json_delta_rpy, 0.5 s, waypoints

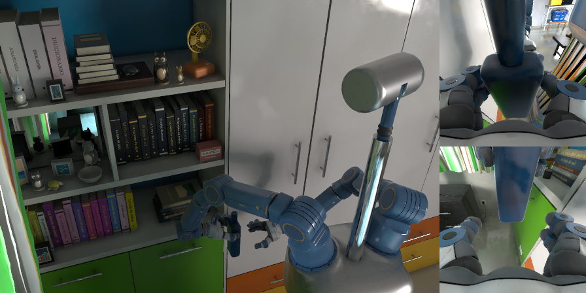R 411 191 22, 3 97 -26, 100 -3 0, 91, tips 0 -58 116, 15 56 117, -15 56 117. L 414 300 88, 11 -96 -26, -99 -11 0, 66, tips 0 46 116, 15 -44 117, -16 -44 117. Camera -835 635 1315, 83 -19 -53, -22 -98 0

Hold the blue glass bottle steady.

{"right": {"position": {"x": -0.4, "y": 0.1, "z": 0.0}, "grip": 0.80, "thumb": {"thumb_x": 0.0, "thumb_y": -0.3, "thumb_z": 0.0}, "index": {"index_x": 0.0, "index_y": 0.4, "index_z": 0.0}, "middle": {"middle_x": 0.0, "middle_y": 0.4, "middle_z": 0.0}}, "left": {"position": {"x": -4.1, "y": -80.0, "z": -7.7}, "rotation": {"roll": 0.0, "pitch": 0.1, "yaw": -8.4}, "grip": 0.45, "thumb": {"thumb_x": 0.0, "thumb_y": -26.1, "thumb_z": -7.7}, "index": {"index_x": 2.0, "index_y": 21.0, "index_z": -5.0}, "middle": {"middle_x": 2.0, "middle_y": 21.0, "middle_z": -5.0}}}
